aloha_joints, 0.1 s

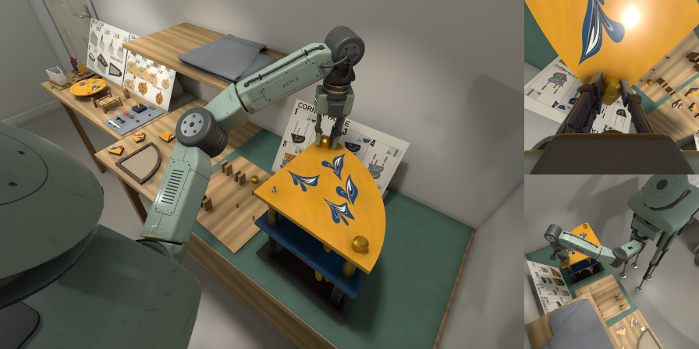R joints -15 117 74 63 -109 -115 101, 746 -203 1121, 0 0 -100, -38 92 0, 28. Torso joints 612. Base. Camera 116 -299 1604, 64 29 -71, 41 -91 0
[-0.256, 2.045, 1.296, 1.097, -1.906, -2.005, 1.768, 0.23, 0.612, 0.000, 0.000, 0.000]

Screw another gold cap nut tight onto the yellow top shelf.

[-0.251, 2.040, 1.294, 1.096, -1.894, -2.014, 2.309, 0.00, 0.613, 0.000, 0.000, 0.000]
